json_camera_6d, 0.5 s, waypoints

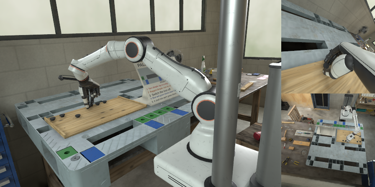R -336 71 1209, 6 96 28, 5 -28 96, 23, tips 21 44 177, 34 89 178, 9 87 178, -14 57 94, -30 56 85. Base. Camera 1396, -6 -96 -28
{"arm": {"position": [-0.336, 0.071, 1.209], "rotation": [-0.997, 0.040, 0.066, 0.052, -0.280, 0.959], "gripper": 0.023, "thumb": [0.021, 0.044, 0.177], "index": [0.034, 0.089, 0.178], "middle": [0.009, 0.087, 0.178], "ring": [-0.014, 0.057, 0.094], "little": [-0.030, 0.056, 0.085]}, "base": [0.000, 0.000, 0.000]}

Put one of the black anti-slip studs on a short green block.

{"arm": {"position": [-0.330, 0.055, 1.204], "rotation": [-0.997, 0.042, 0.067, 0.052, -0.281, 0.958], "gripper": 0.007, "thumb": [0.022, 0.057, 0.173], "index": [0.032, 0.083, 0.177], "middle": [0.009, 0.083, 0.176], "ring": [-0.014, 0.057, 0.089], "little": [-0.029, 0.057, 0.079]}, "base": [0.000, 0.000, 0.000]}
